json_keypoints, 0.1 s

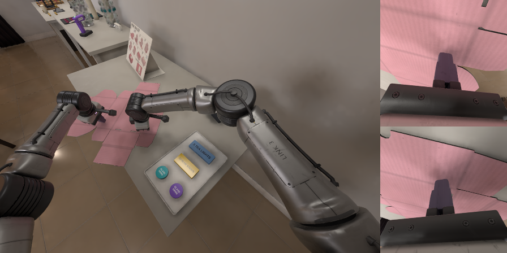R 642 44 35, 25 11 -96, -96 19 -23, 0. L 763 241 35, 28 0 -96, -80 56 -23, 0. Base. Head -22 55. Camera 227 -27 533, 54 -22 -82, -37 -93 0
{"right": {"points": [612.3, 30.7, 150.3, 651.9, 42.3, 37.2, 632.8, 46.1, 32.7]}, "left": {"points": [730.2, 240.2, 150.1, 755.4, 246.2, 32.5, 771.3, 234.9, 37.1]}, "base": [0.0, 0.0, 0.000], "head": [-0.384, 0.953]}

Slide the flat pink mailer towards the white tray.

{"right": {"points": [611.9, 32.0, 135.0, 652.0, 43.4, 22.0, 631.8, 47.5, 17.2]}, "left": {"points": [730.0, 240.9, 134.4, 755.2, 246.9, 16.8, 771.1, 235.6, 21.3]}, "base": [-0.1, 0.1, 0.000]}
